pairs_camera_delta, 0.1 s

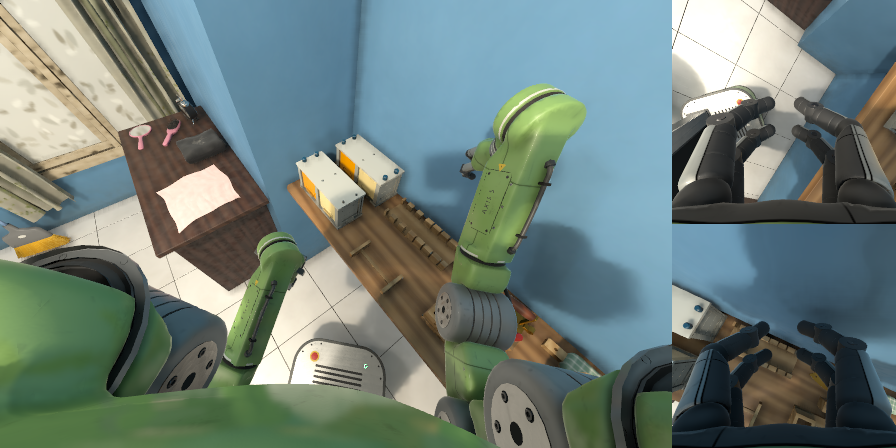R 364 -128 543, 36 5 93, 87 34 -35, 30, tips 18 -23 147, 18 23 147, -18 23 147, -18 -23 147. L -137 146 696, -8 33 94, 43 -84 33, 20, tips 19 18 147, 18 -18 147, -18 -18 147, -18 18 146. Base. Camera 1547, 0 -55 -84

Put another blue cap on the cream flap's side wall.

R: position x=+35 y=+37 z=-17 rotation rx=-0.6 ry=+3.6 rz=+3.6 grip=+1 thumb thumb_x=+0 thumb_y=+0 thumb_z=+0 index index_x=+0 index_y=+0 index_z=+0 middle middle_x=+0 middle_y=+0 middle_z=+0 ring ring_x=+0 ring_y=+0 ring_z=+0 | L: position x=+0 y=+0 z=+0 grip=+1 index index_x=+0 index_y=-1 index_z=-1 middle middle_x=+0 middle_y=+0 middle_z=+0 ring ring_x=+0 ring_y=+0 ring_z=+0 | base forward=+0 left=+0 turn_left=+0.0
